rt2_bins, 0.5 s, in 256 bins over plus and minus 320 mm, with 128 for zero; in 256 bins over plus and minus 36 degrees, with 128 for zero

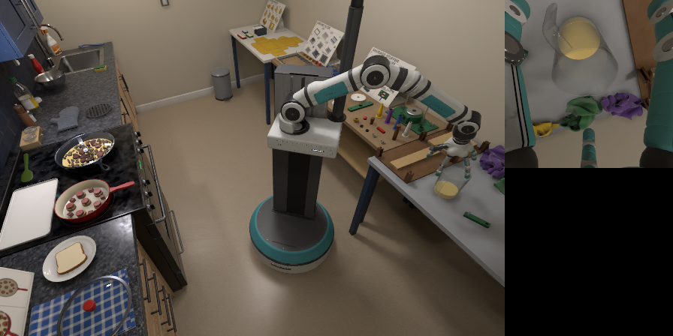R 15 714 223, -21 16 -96, -77 58 27, 158, tips 0 -90 146, 86 -27 147, 53 73 147, -53 73 147, -86 -28 146. Base. Camera 1144 211 1125, -66 -27 -70, -32 95 -7

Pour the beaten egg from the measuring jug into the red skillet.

0 126 140 122 124 127 112 0 128 128 128 128 128 128 128 128 128 128 128 128 128 128 128 128 128 128
